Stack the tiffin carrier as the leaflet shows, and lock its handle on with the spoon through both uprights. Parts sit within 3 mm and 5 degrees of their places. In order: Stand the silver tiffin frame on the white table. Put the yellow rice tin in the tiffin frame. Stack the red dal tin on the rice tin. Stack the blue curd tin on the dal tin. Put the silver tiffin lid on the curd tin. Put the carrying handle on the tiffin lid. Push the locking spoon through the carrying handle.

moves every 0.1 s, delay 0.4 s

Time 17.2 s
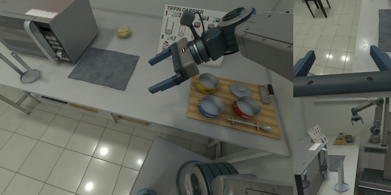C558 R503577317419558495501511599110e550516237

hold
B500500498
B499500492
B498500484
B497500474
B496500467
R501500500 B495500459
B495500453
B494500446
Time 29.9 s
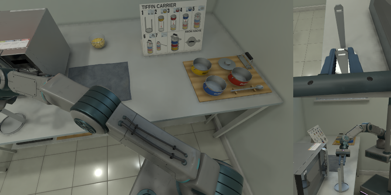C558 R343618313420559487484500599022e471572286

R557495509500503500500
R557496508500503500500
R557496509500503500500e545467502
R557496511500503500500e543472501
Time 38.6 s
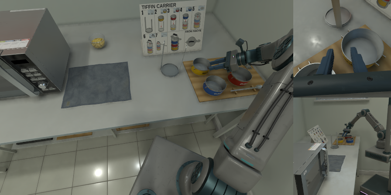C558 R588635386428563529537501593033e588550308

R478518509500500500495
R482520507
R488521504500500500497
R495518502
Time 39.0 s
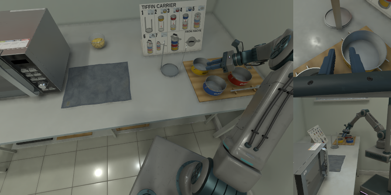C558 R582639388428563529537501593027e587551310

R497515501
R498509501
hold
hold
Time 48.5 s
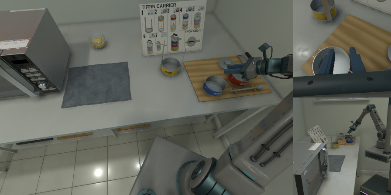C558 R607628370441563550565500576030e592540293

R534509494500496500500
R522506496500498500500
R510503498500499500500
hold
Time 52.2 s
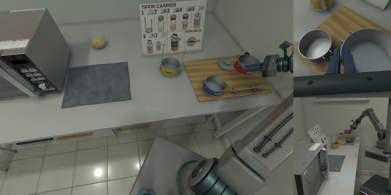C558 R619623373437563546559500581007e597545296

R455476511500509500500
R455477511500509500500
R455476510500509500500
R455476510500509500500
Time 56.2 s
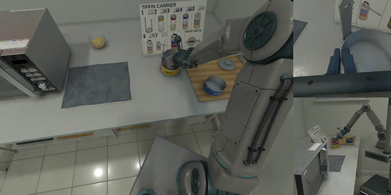C558 R525636399460563567586500551007e556533302

hold
R500501500500500500512
hold
R500499500
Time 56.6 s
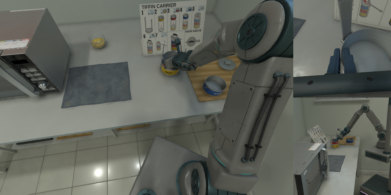C558 R525638399460563567586500551007e555535303

hold
hold
R500500500
hold
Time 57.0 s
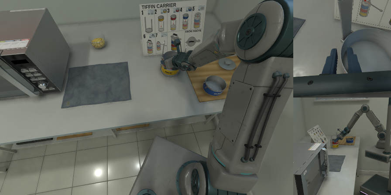C558 R525638399460563567586500551019e555535303

hold
R501490499
R501479498500500500503
R504466493
R508460487
R514459478
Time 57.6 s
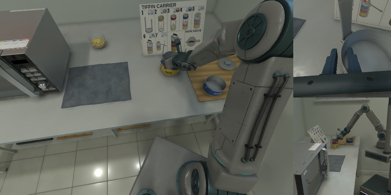C558 R525638399460563567586500551019e556534302

R519464470500499500503
R527473466500498500500
R534483466500497500500
R539497469500494501500
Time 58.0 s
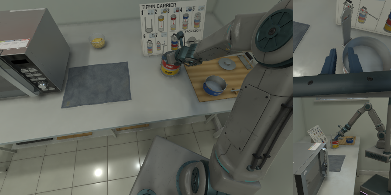C558 R527623395460563567586500551022e558526289

R541508472501491501503
R544515474501490501500
R544518475501490501500
R543519476501490501500
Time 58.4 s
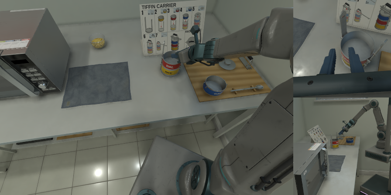C558 R539613381458563566584500554025e558520275

R543519477501490501503
R544518476501490501500
R544518476501491501500
R543518476501491501500
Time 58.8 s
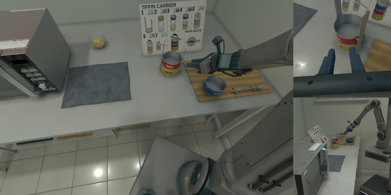C558 R557619370448561560576500565028e566522277

R542518477501491501503
R540517478500491501500
R536515480500492501500
R526511485500494501500
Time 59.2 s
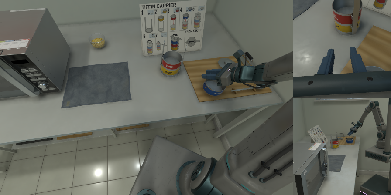C558 R575627359439559554566500575031e579528281

R517508490500496500500
R508504495500498500500
hold
R500500500
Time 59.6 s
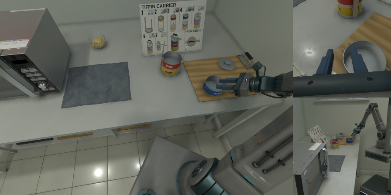C558 R591634350432558546556500583034e590534284

hold
R499501501500500500497
R493504504
R486509508
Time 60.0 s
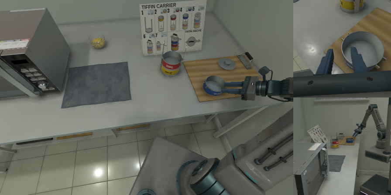C558 R595635349431557544554500584034e592535285

R481515512500500500496
R481519513500500500491
R485520511
R490520507
R495518504
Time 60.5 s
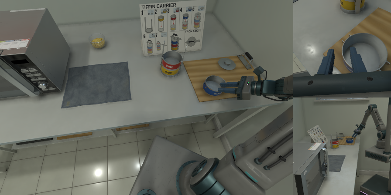C558 R590639352431557544554500584027e592536288

R497516501
R498509500
R500503500500501500497
hold
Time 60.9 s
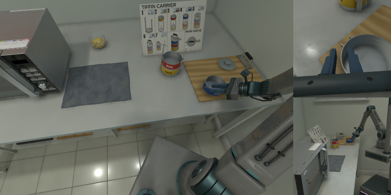C558 R585647355431557544554500584022e594541292

R500500500500500500492
R500500500
R500500500500500500496
hold
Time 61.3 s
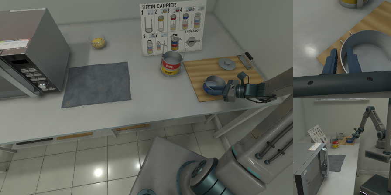C558 R585650355431557545555500584019e595542293

R500500500500500500497
hold
hold
hold
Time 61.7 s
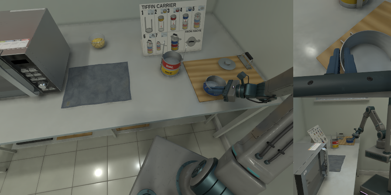C558 R585650355431557545555500584008e595542293

R500490500
R500479500
R500466500
R499457501
R496452506500501500500
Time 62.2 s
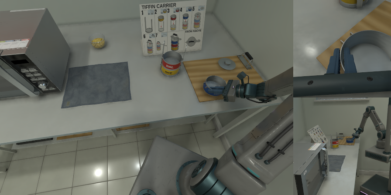C558 R584648355431557544555501584007e594541293

R491451512500504500500
R486456521500508500500
R481460528501512500500
R479464532501513500500
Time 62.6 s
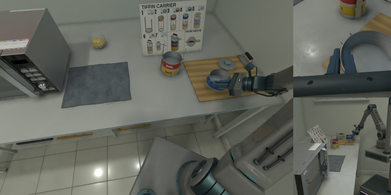C558 R584632356432557545555501583007e586532286

R478465533500513500500
R478465534500514500500
R478466533500514500500
R480468530501513500500
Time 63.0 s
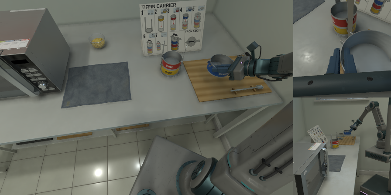C558 R577614367439558555567500574007e574525279

R483472527501511500500
R487479520500508500500
R491486513500505500500
R496492506501503500500
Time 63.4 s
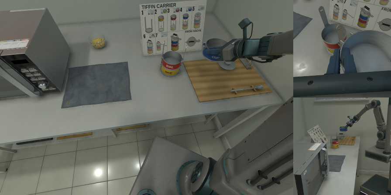C558 R568600381451558565580501560007e565521274

R499497502
hold
hold
R490500503
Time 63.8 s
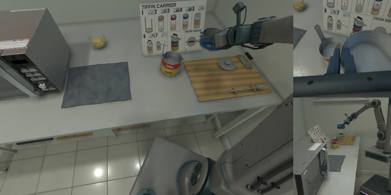C558 R564594387457558569585501552007e561520273

R478500506
R463500511
R455499514
R448499516
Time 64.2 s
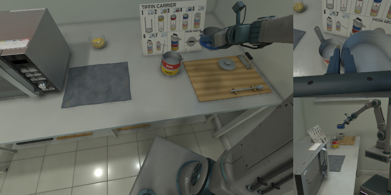C558 R562594388457557570585501552007e561520273

R447500516
R450501515
R456504513
R469513508500501499500
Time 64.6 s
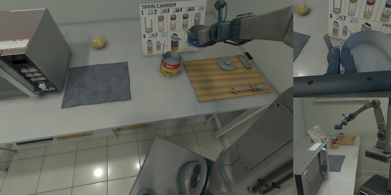C558 R544594393457558569585500552007e557520275

R483522504
R494527502
R499529501
R501530500
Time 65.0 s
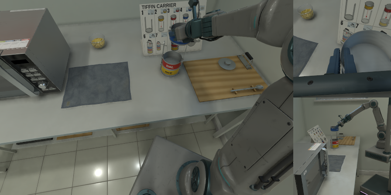C558 R526597399458558570585500552007e554522280

R501530499
R500533499
R500533500
R501526500
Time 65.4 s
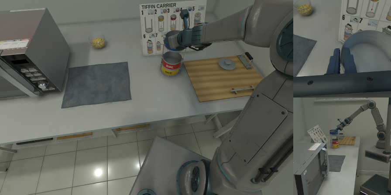C558 R524609399458558570586500552007e557525287

R500517500
R500512499
R500510499
hold
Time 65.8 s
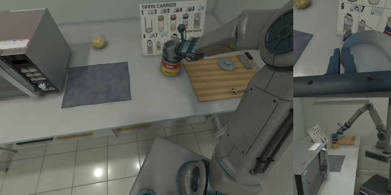C558 R524622399458558570586500552007e558529294

R500501500
hold
hold
R500501500500499500512
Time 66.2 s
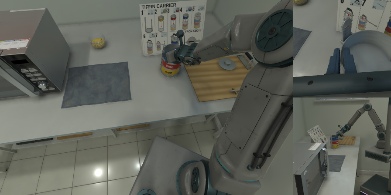C558 R524626399458558570586500552007e558530296

R500500500
hold
hold
hold
hold
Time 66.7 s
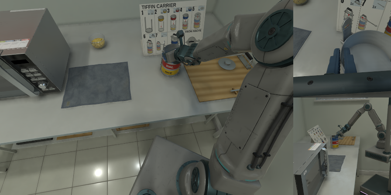C558 R524626399458558570585500552019e558530297

R501489499
R502477497500500500505
R506465490
R511460483500500500505
R521462474
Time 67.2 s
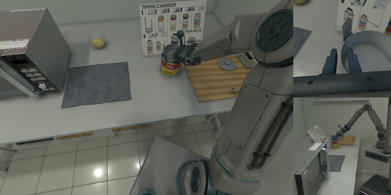C558 R524626399457558570585500552019e558530295

R531470470500500500505
R542480477
R550488489500501501504
R554499501
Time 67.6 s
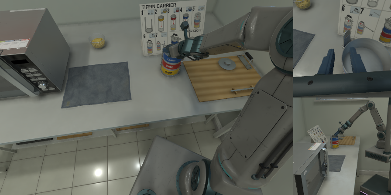C558 R528611394457558570585500552029e558523281

R555508509500501500504
R554515512
R553519512501501501504
R552520511
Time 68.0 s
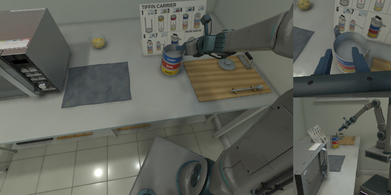C558 R546603386458557570586500551038e560520274

R552521511501501500504
R552521511
R552521511501501500503
R552521511
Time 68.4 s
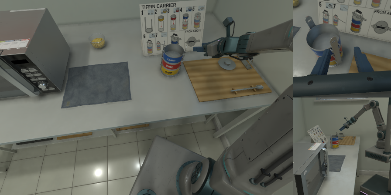C558 R569610391458557571586500551046e571526283

R551521511500501500504
R551521511500501500500
R551520512501501501504
R553521511
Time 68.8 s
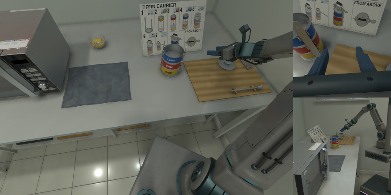C558 R591618395459556572587500550053e583535292

R552521511501501500503
R548520510
R543518509501501500500
R533513507
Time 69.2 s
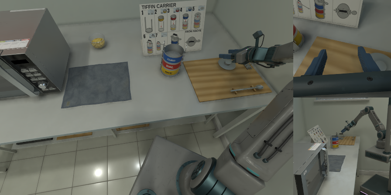C558 R613627400459556572587500549061e596547300

R522509505
R510504503
R503502501500501500500
hold
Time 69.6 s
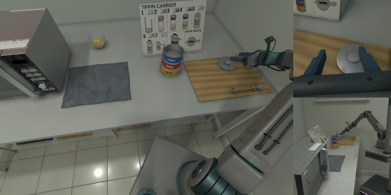C558 R632635404459555573587500549064e606561305

hold
R497506506
R493514513500500500495
R489523518
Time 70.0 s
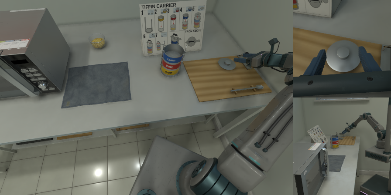C558 R636637405460555573588500548064e607564305

R489526519500500500492
R492525515
R494523511
R497520506501500500496
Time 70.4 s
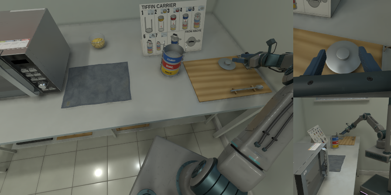C558 R634641409460555573588500548064e607568309

R498517503
R500510501500501500500
hold
hold
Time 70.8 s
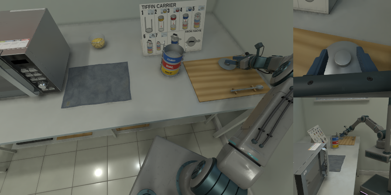C558 R631652415460555573588500548052e608576313

R500500499500500500492
hold
R500499500500500500492
hold
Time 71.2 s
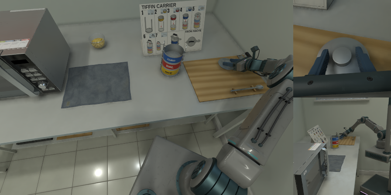C558 R630655415460555574588500548052e608577313

R500500500500500500492
hold
R500500500500500500492
hold
